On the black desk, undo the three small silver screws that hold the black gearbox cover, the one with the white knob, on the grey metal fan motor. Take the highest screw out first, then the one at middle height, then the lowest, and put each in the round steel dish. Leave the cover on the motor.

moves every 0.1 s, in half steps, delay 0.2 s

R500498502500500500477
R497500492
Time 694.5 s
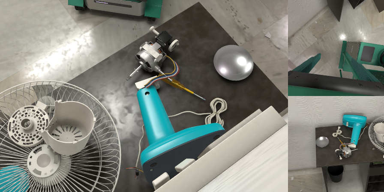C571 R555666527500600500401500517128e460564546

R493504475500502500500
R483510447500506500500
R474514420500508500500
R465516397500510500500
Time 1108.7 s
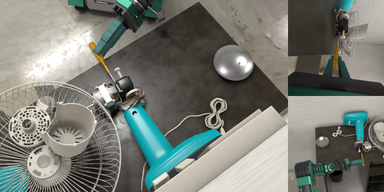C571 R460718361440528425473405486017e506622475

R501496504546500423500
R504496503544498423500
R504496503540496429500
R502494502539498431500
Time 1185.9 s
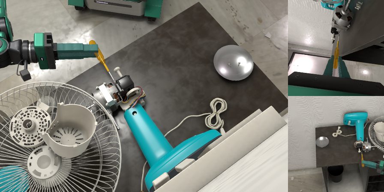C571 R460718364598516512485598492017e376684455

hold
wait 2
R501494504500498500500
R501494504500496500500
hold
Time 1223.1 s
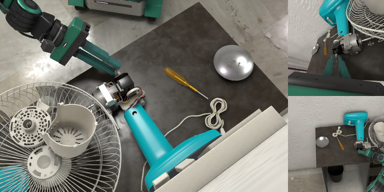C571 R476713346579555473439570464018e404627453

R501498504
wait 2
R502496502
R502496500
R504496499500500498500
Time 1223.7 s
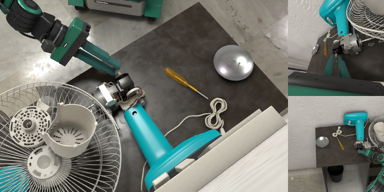C571 R476713346579555473439570464018e404627453

R504498497
R504498497
R506496497
R504496499
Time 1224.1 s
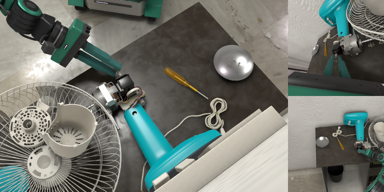C571 R477713345579554473439571464018e404629453

R504498499
R504498499
hold
hold
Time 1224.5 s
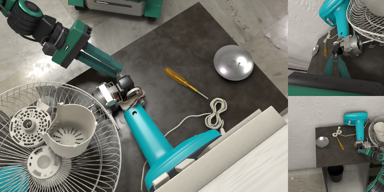C571 R477713344579555473439571464018e405629452

hold
R502498500
R500498502
R499498504
R499496506
R497496508
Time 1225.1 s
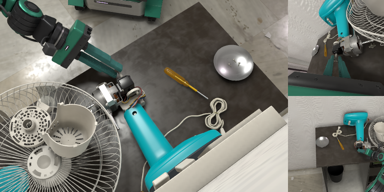C571 R477713344579554473439571464018e404629452

hold
R497498506
hold
hold
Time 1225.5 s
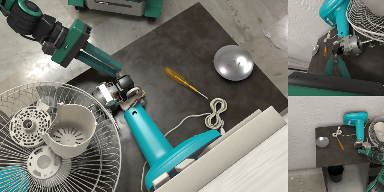C571 R477713345579554473439571464018e404629453

R501496504
hold
hold
R499498508
R496498514
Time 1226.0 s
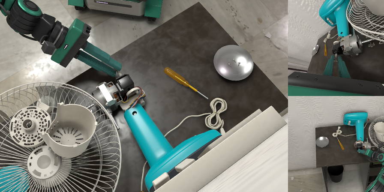C571 R476713345579554473439571464018e404628453

R494496513
R497496510
R504496501
R509496491
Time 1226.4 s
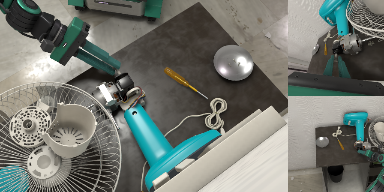C571 R475713346579554473439571464018e403627454

R510496489
R507498493
R507498495
R505498495
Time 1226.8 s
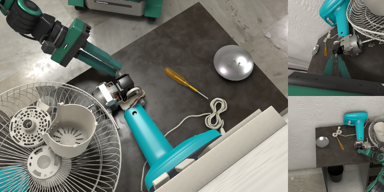C571 R477713345579554473439571464018e404629452

R505496495
hold
hold
hold
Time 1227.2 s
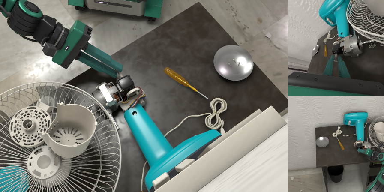C571 R477713344579555474439571464018e405630452

R502496500
R500498502
hold
R500496502
R500496502498500500510
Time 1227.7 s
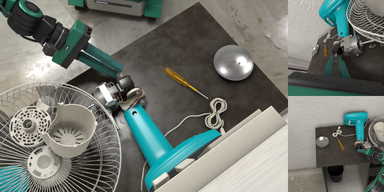C571 R477713344579555473439571464018e405630452

R500496502498500500507
hold
hold
hold
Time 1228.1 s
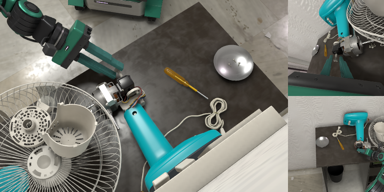C571 R477713344580554473439571463028e404630452

hold
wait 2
R495494505
R489490507500502500500
R483482510501506504500
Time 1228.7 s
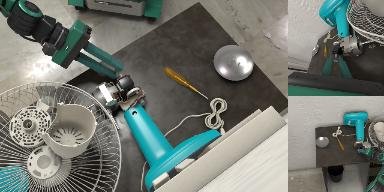C571 R477713344580554473439571463025e404629452

R483476510503512506540
R488466502504526515540
R493464495507540523540
R501456492508554529540
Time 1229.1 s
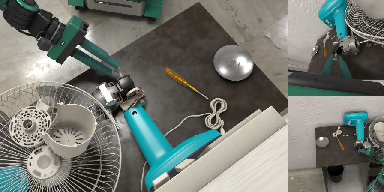C571 R474710345577557470436569467025e404623455

R502462488510562534540
R506462487509564536526
R504468484509566538500
R506476483509566538500
